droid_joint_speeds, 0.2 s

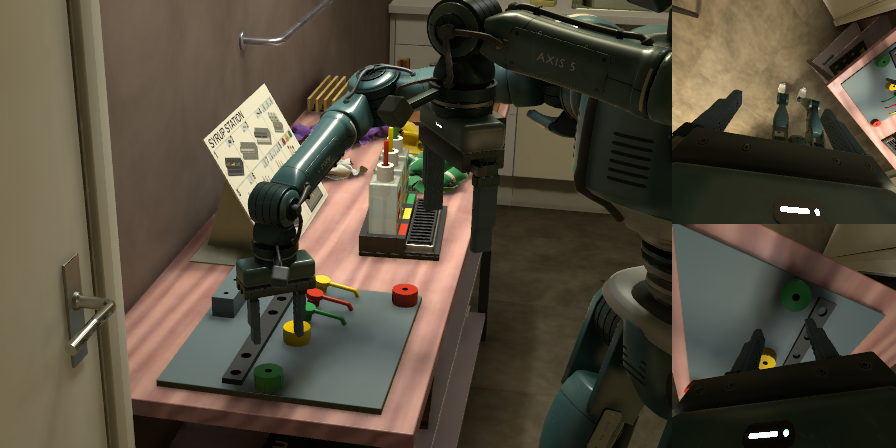R joints 75 42 -97 81 -99 72 -51, 511 -249 85, -1 0 -100, 100 3 -1, 58. L joints 126 43 -103 98 117 -98 53, 436 202 438, 0 0 -100, 0 -100 0, 110. Torso joints 462. Base. Camera 909 1178 884, -30 -87 -39, -95 33 0

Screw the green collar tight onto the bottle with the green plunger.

[-0.08, -0.48, 0.00, -0.57, 0.06, -0.04, -0.61, 0.48, 0.00, 0.00, 0.00, 0.01, 0.00, 0.00, 0.01, 0.00, 0.000, 0.000, 0.000, 0.00]
